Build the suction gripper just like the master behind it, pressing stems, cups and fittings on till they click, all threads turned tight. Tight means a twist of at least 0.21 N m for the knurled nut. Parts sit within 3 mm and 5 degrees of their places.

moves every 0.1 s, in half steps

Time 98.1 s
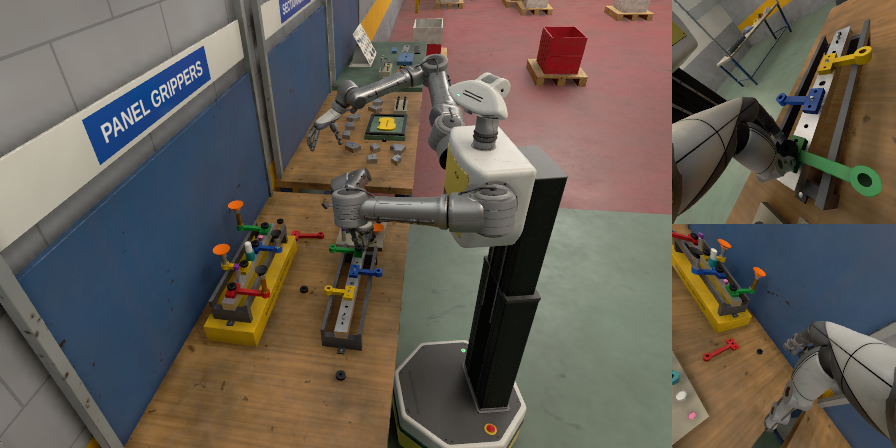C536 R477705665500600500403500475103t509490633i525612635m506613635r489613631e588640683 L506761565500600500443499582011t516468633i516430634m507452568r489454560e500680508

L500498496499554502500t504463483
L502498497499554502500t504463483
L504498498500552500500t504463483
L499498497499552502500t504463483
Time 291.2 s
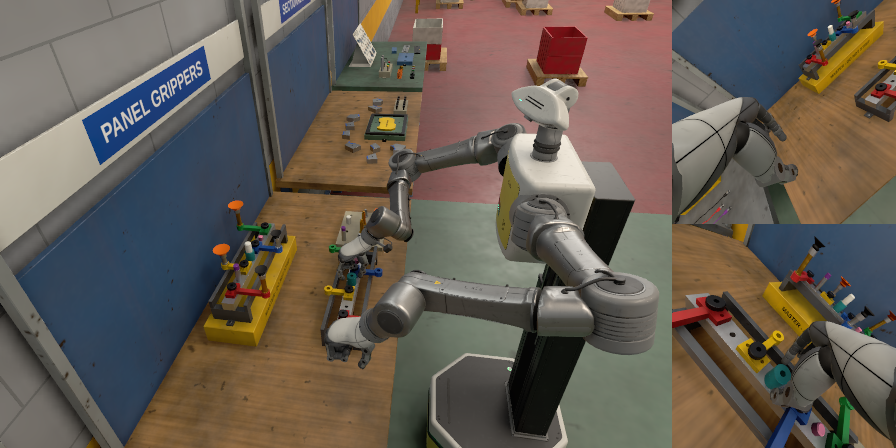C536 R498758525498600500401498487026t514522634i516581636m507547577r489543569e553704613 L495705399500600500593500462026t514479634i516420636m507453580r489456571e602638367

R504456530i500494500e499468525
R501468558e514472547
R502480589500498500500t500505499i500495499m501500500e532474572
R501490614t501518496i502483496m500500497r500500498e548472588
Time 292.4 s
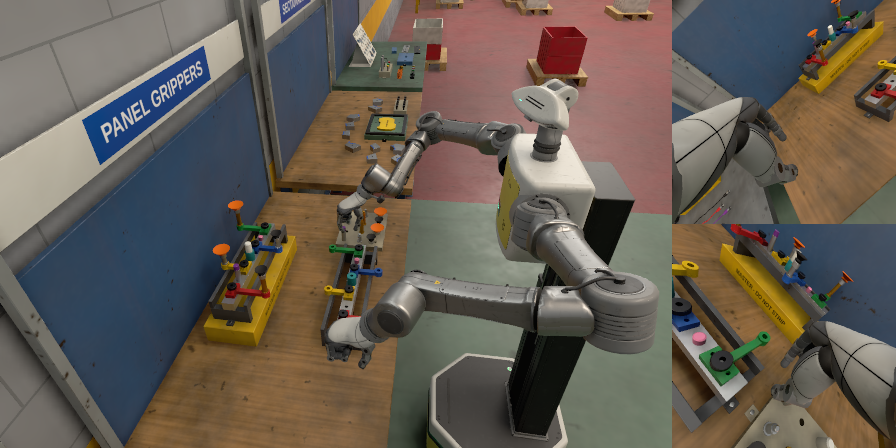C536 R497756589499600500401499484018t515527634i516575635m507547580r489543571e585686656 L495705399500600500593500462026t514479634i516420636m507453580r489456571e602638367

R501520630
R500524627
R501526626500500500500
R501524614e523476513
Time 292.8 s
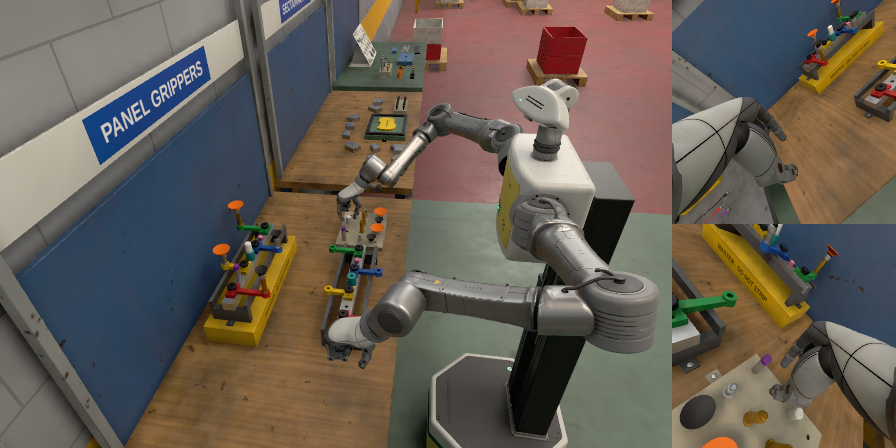C536 R497761616500600500401500483018t515527634i516575635m507547580r489543571e595681662 L495705399500600500593500462026t514479634i516420636m507453580r489456571e602638367

R500524599
R500522576500500500500
R501524554
R503514532
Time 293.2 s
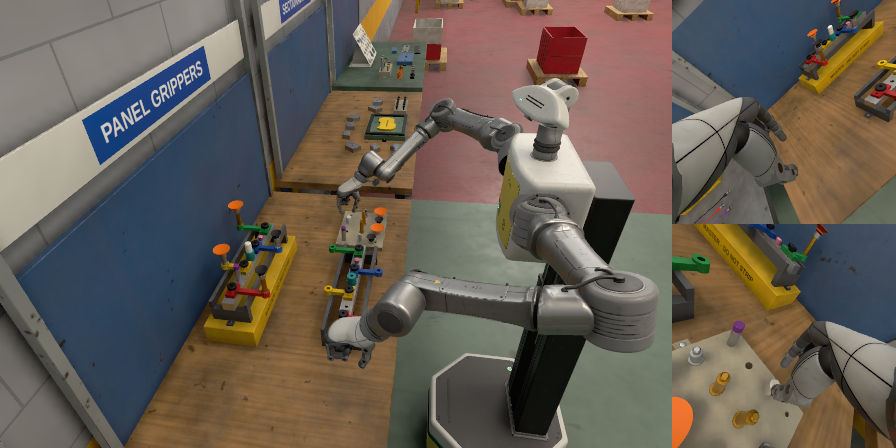C536 R497766633500600500402500483018t515527634i516575635m507547580r489543571e598678663 L495705399500600500593500462026t514479634i516420636m507453580r489456571e602638367

R504508514
R503500502
hold
hold
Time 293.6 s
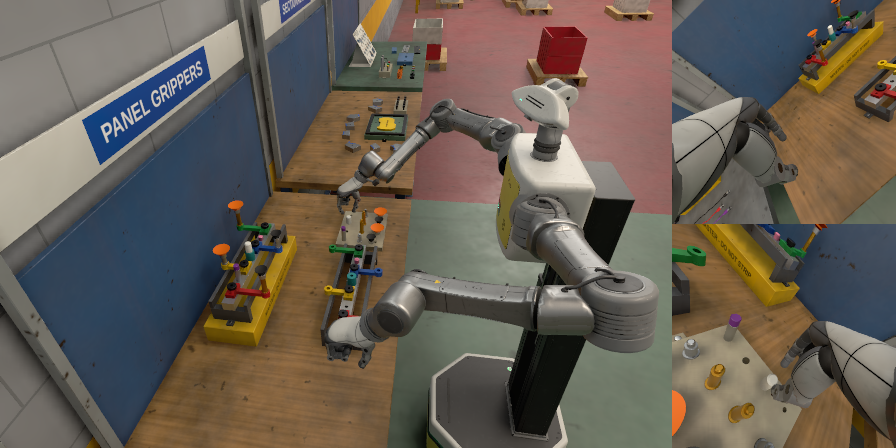C536 R497767635500600500401500483018t515527634i516575635m507547580r489543571e598678663 L495705399500600500593500462026t514479634i516420636m507453580r489456571e602638367

hold
hold
R501500498
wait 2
R503500499
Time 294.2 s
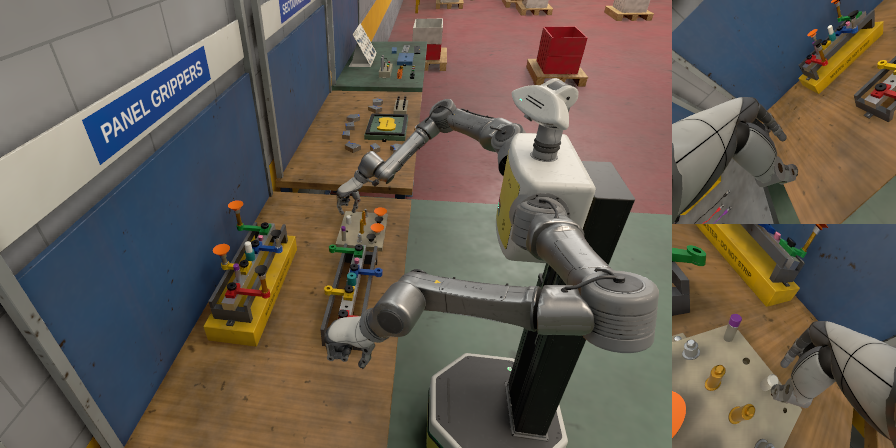C536 R497767634500600500401500483018t515527634i516575635m507547580r489543571e598678663 L495705399500600500593500462026t514479634i516420636m507453580r489456571e602638367

R503518499
R504536500501500503500
R504542500
R503536499
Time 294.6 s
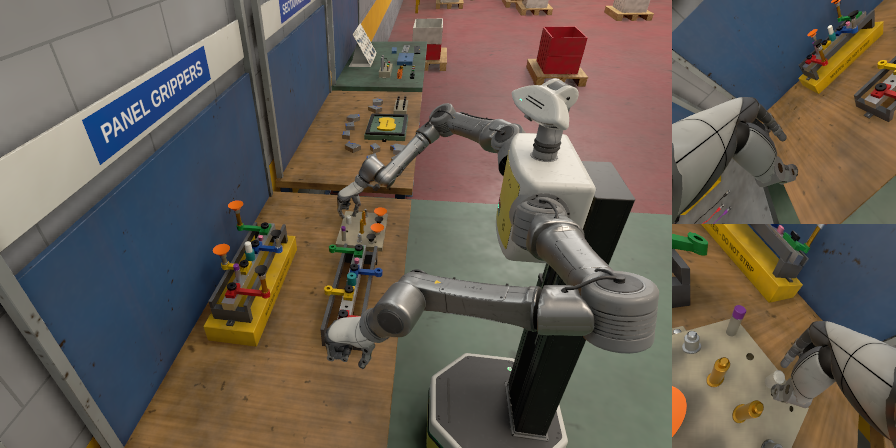C536 R497773634499600500401499483018t515527634i516575635m507547580r489543571e598683662 L495705399500600500593500462026t514479634i516420636m507453580r489456571e602638367

R503522499
hold
hold
Rt501502500i500498500
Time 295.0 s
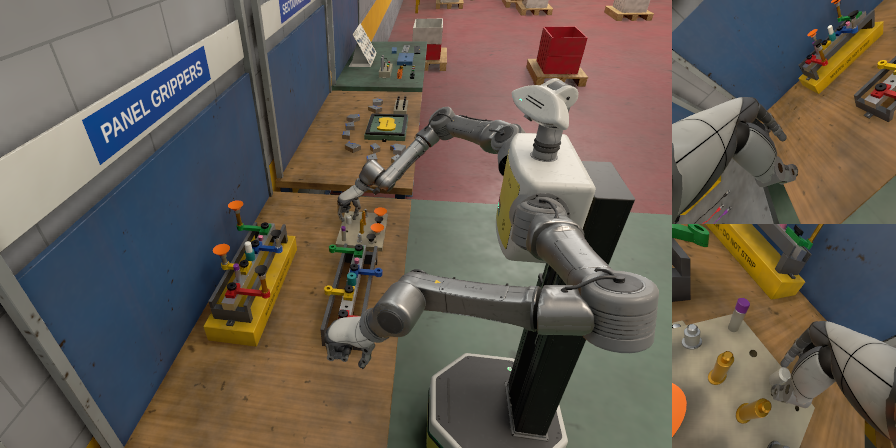C536 R497776634499600500401499483018t515527634i516575635m507547580r489543571e598686662 L495705399500600500593500462026t514479634i516420636m507453580r489456571e602638367

Rt501505500i500495500
Rt501505500
Rt501505500i500495500
Rt501504500i500495500
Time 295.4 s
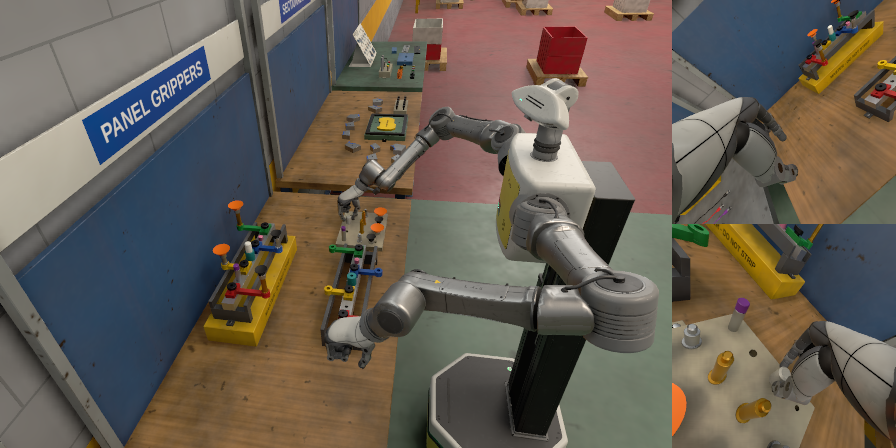C536 R497776634499600500401499483009t516532634i517570636m507547580r489543571e598686662 L495705399500600500593500462026t514479634i516420636m507453580r489456571e602638367

Ri500495500
Rt500499500i500499500
Rt501511497i502489496m500500498r500500499
Rt502523492i503478491m500500496r500500497
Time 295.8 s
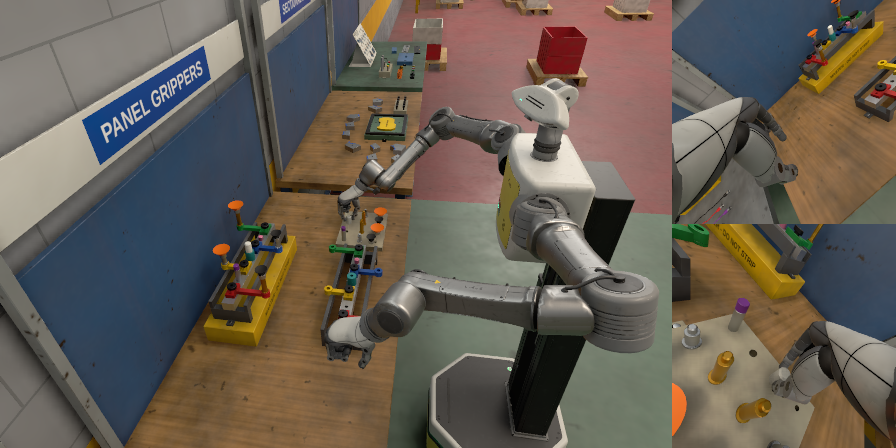C536 R497776634499600500401499483007t516533634i517566635m507547579r489543571e598686662 L495705399500600500593500462026t514479634i516420636m507453580r489456571e602638367

Rt503531487i505471487
Rt503531487i505473488m500500497r500500497
Rt503530488m500500497r500500497
Rt503529489i505472488m500500497r500500497
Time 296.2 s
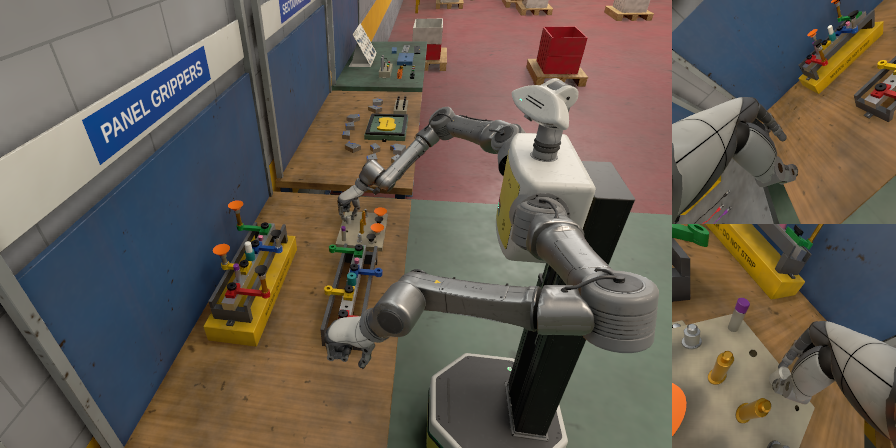C536 R497776634499600500401499483005t516535634i518566635m507547575r489544567e598686662 L495705399500600500593500462026t514479634i516420636m507453580r489456571e602638367

Rt503529489m500500497r500500497
Rt503529488m500500497r500501497
R502494501t503529488m500500497r500501497
R502476501t503529488m500500497r500501497
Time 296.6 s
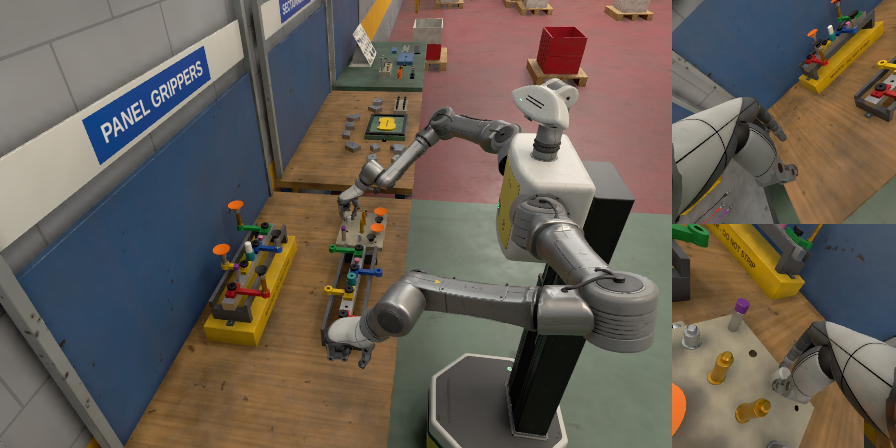C536 R497775634499600500401499483005t516535634i517566635m507547571r489544563e598686662 L495705399500600500593500462026t514479634i516420636m507453580r489456571e602638367

R502454497t503529488m500500497r500501498
R502436476t503529488m500501497r500501498
R503430451500498500500t503529488r500501499
R503432419500494500500t503529488r500501499e481474496
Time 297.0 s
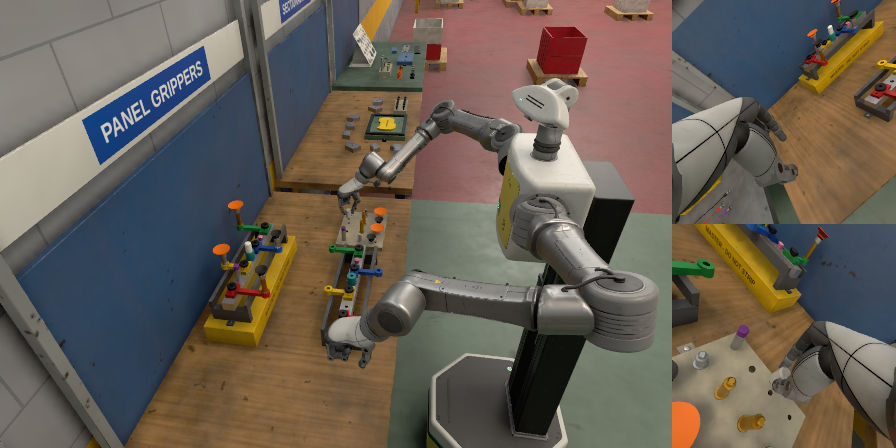C536 R497763627499600501402499482006t516535634i517566635m507548568r489546561e599679663 L495705399500600500593500462026t514479634i516420636m507453580r489456571e602638367

R502438397500492500500t503529488e473482491
R501448383501492498500t503529488e462494485
R501456378499490497500t503529488e452498479
R502460376498490499500t503529488e448506474
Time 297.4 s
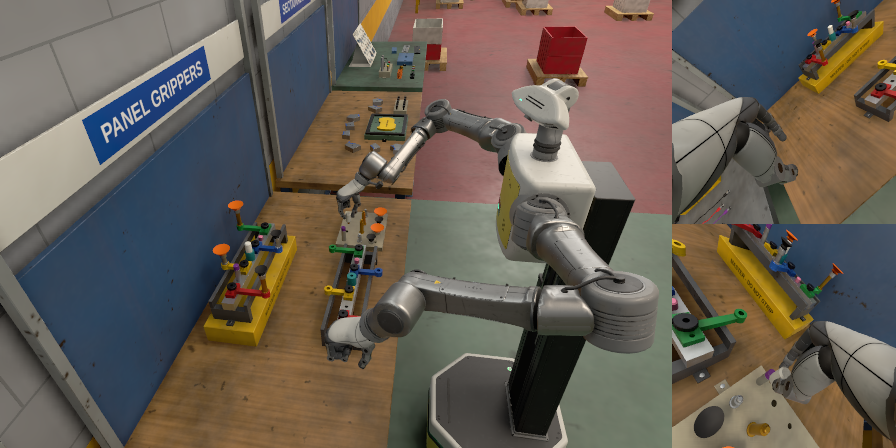C536 R497752603499600501403500476006t516535634i517566635m507548568r489546560e592677661 L495705399500600500593500462026t514479634i516420636m507453580r489456571e602638367

R505464376500488500500t503529488e444510470
R505468376500488500500t503529488e438512464
R503470375498488499500t502529488e429512455
R501476374498488499500t502529488e428514449
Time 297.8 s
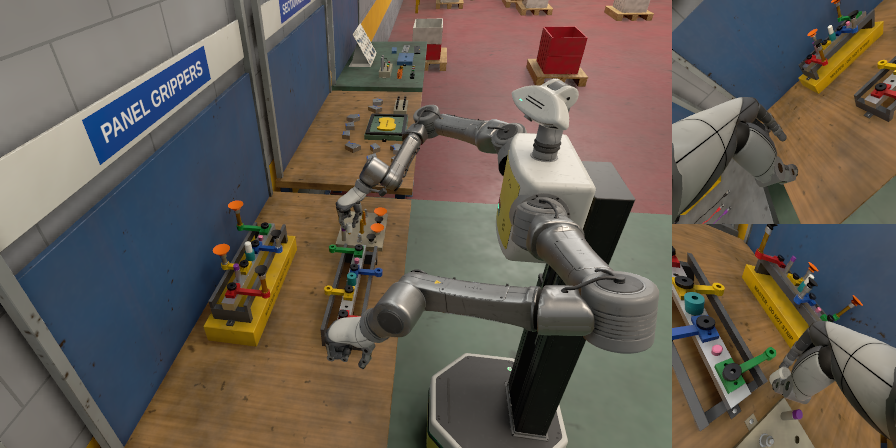C536 R497746576500600501405500468006t516535634i517566635m507548568r489546560e580679654 L495705399500600500593500462026t514479634i516420636m507453580r489456571e602638367

R501478374499488502500t502529488e428512445
R504480373499488502500t502529488
R504484373500490500500t502529488
R504488373498492499500t502529488
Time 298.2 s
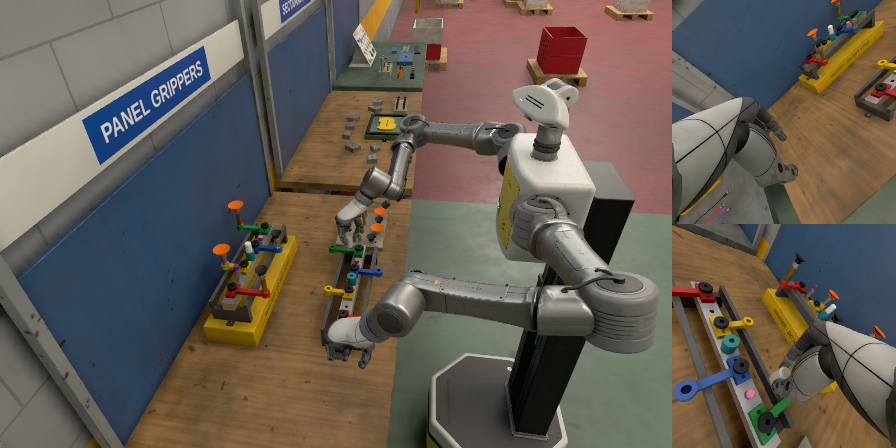C536 R497743549499600501408500461006t516535634i517566635m507548568r489546560e564683640 L495705399500600500593500462026t514479634i516420636m507453580r489456571e602638367

R504494377498492499500t502529488
R504502394t502529488e444520421
R504508410499498502500t502529488e452514426
R503518439t502529488e471520446
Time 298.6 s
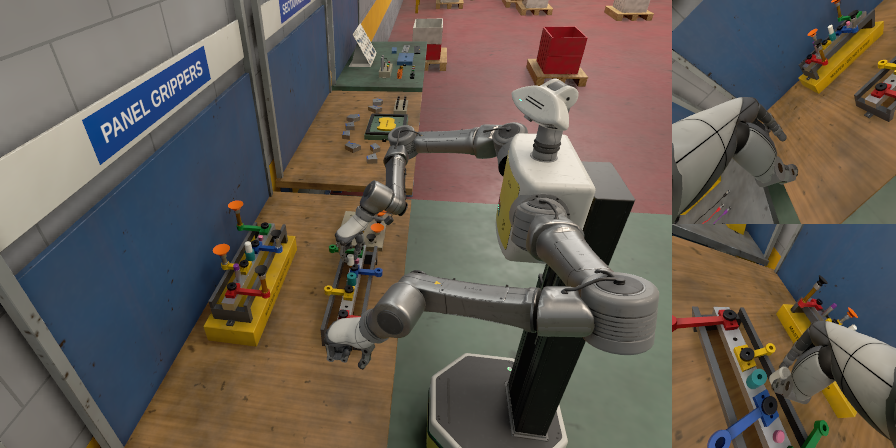C536 R498744527500600500409500458006t516535634i517566635m507548568r489546560e552686624 L495705399500600500593500462026t514479634i516420636m507453580r489456571e602638367

R504524465t502529488e486526464
R504518486t502529488
Rt502529488
Rt502529488
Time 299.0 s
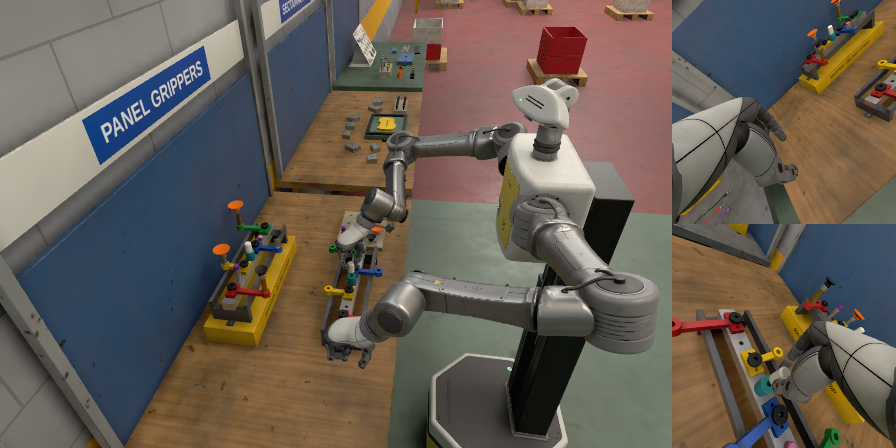C536 R498747524499600500409499458006t516535634i517566635m507548568r489546560e551690620 L495705399500600500593500462026t514479634i516420636m507453580r489456571e602638367

Rt502529488
Rt502529488
Rt502529488
R502498504t502529488
R504498505t502529488
Rt502529488
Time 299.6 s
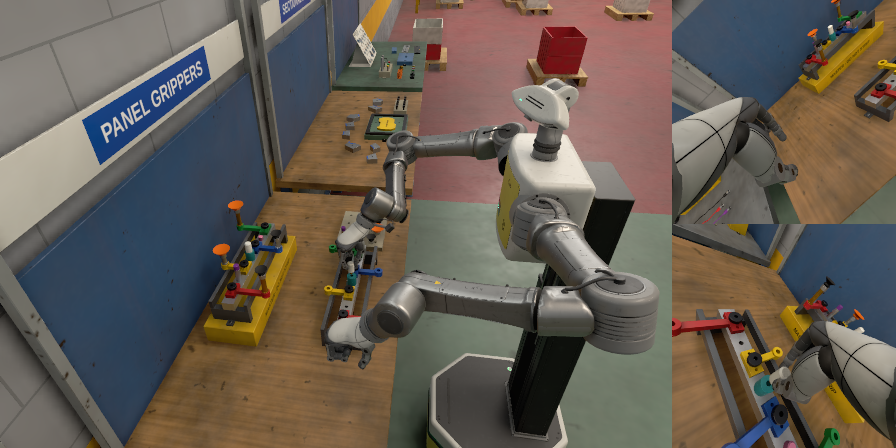C536 R498747524499600500409499458006t516535634i517566635m507548568r489546560e551690620 L495705399500600500593500462026t514479634i516420636m507453580r489456571e602638367

Rt502529488
Rt502529488
Rt502529488
Rt502529488
Rt502529488
Rt502529488
Rt502529488
Rt502529488
Rt502529488
R503502502502500501500t502529488
R503508502t501529488
R503510502t501529488
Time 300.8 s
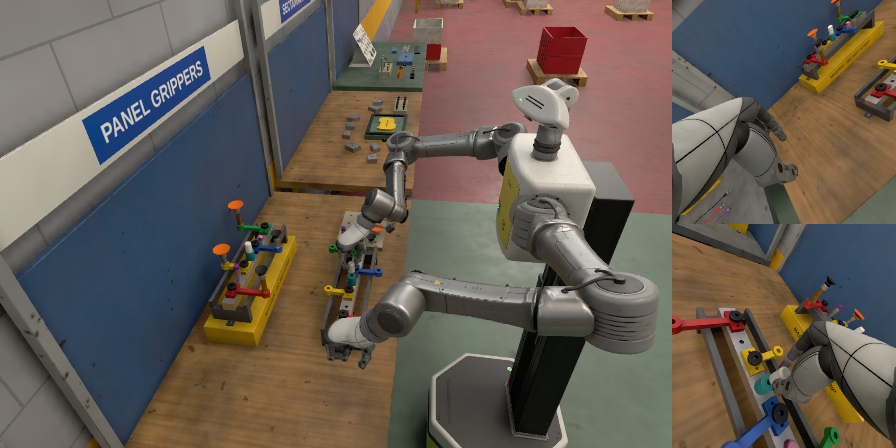C536 R498748525499600501409499458006t516535634i517566635m507548568r489546560e551690620 L495705399500600500593500462026t514479634i516420636m507453580r489456571e602638367

R502510501t501529488
R502510501t501529488
R503510502t501529488
R503510502t501529488
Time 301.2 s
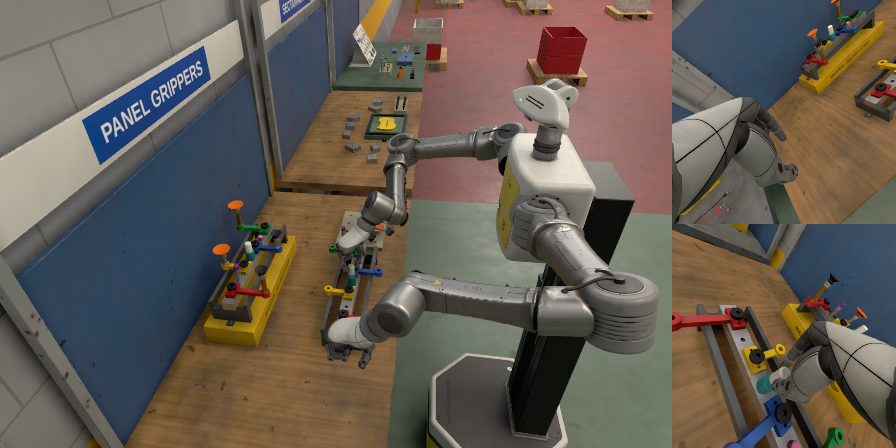C536 R498750525499600501409499458006t516535634i517566635m507548568r489546560e551692620 L495705399500600500593500462026t514479634i516420636m507453580r489456571e602638367

R503510502t501529488
R503508502t501529488
R502504501t501529488
Rt501529488
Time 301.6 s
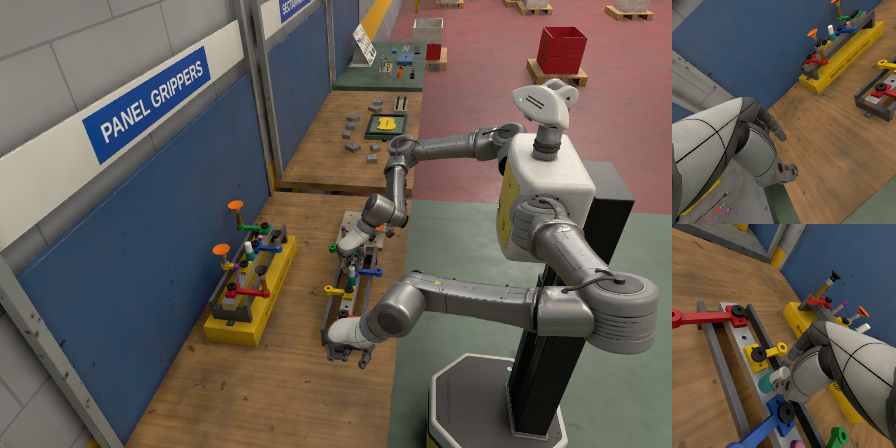C536 R498752524499600501409499458006t516535634i517566635m507548568r489546560e552694619 L495705399500600500593500462026t514479634i516420636m507453580r489456571e602638367

Rt501529488
Rt501529488
R503502502t502535484i507466483
R503508502t504541479i509460477
R503514502t504542478i509459476
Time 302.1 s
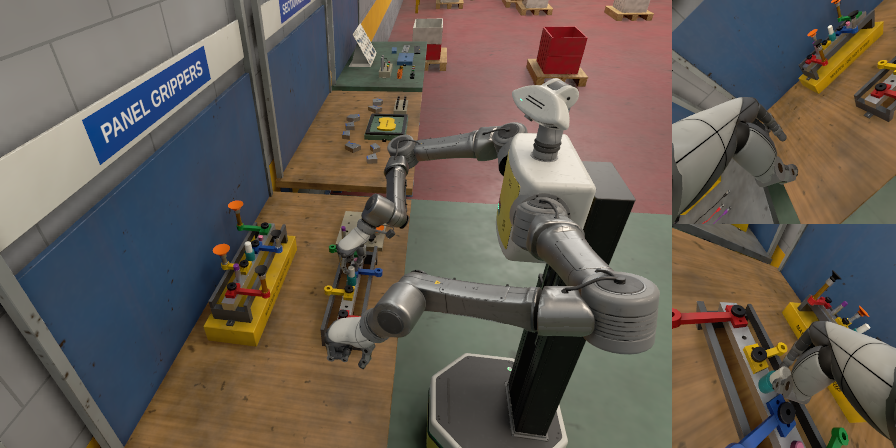C536 R498752524499600501409499458005t516535633i517566635m507548568r489546560e552694619 L495705399500600500593500462026t514479634i516420636m507453580r489456571e602638367

R503522502t504543477i509458475
R502526504t504543477
R501528503t506543478
R501530503t506542478i509457476
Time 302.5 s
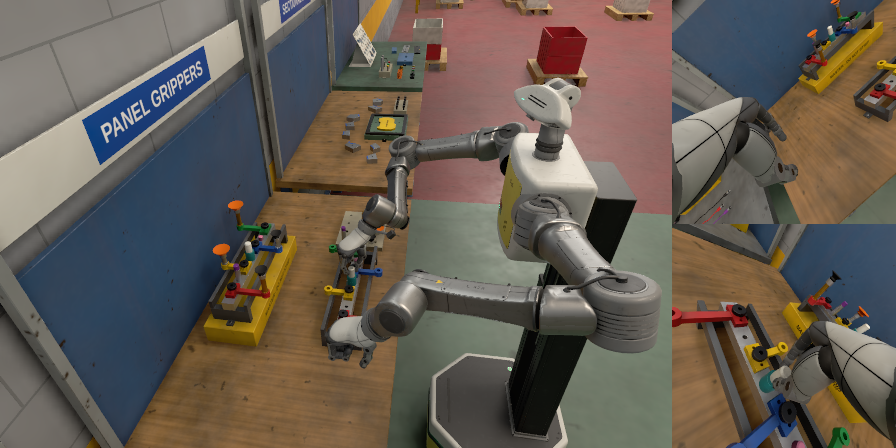C536 R498753524498600501409498458005t516536633i517567634m507548568r489546560e552695619 L496705399500600500593500462026t514479634i516420636m507453580r489456571e602638367

R501524503t506542478
R501516503t504531487i506468486
R501508503t501509497i502490497
R501502503t500499500i500501500
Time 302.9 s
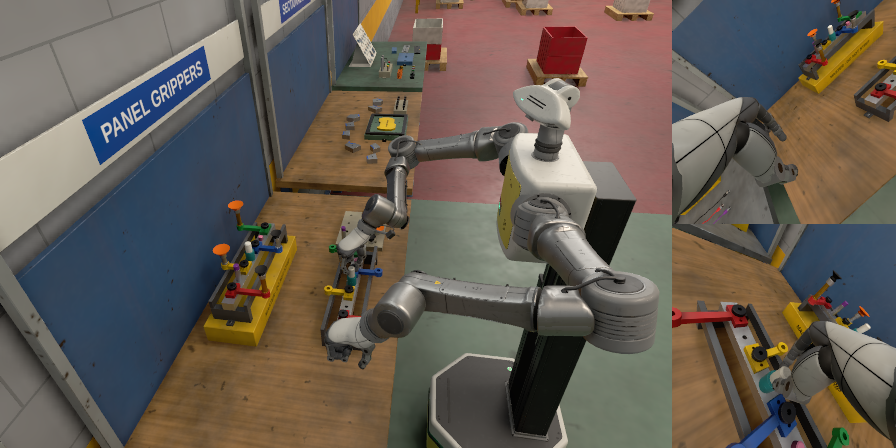C536 R498753524499600501409499458006t516535633i517567635m507548568r489546560e552695619 L495705399500600500593500462026t514479634i516420636m507453580r489456571e601638367

R501500503
R502498504t500501500i500501500
Rt500501500i500501500
R503496502t500499499i500503500
